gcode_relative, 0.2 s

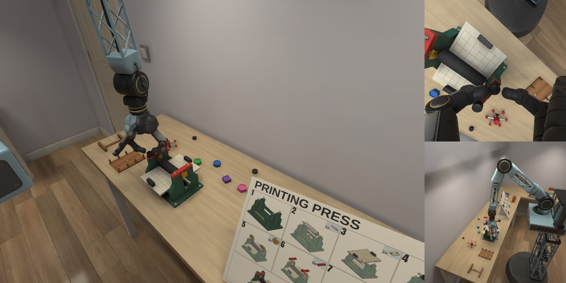R 534 88 144, 0 0 -100, -47 88 0, 24, tips 0 -25 158, 30 122 159, 0 23 160, -30 123 159. Base. Camera 148 -519 640, 66 50 -56, 58 -81 -3

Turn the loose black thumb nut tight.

G91 G1 X-0.6 Y-0.7 Z-0.4 A0.2 B0.5 C24.7 S14.6
M100 (thumb) 0.0 4.0 0.0
M100 (middle) 0.0 -4.4 0.1
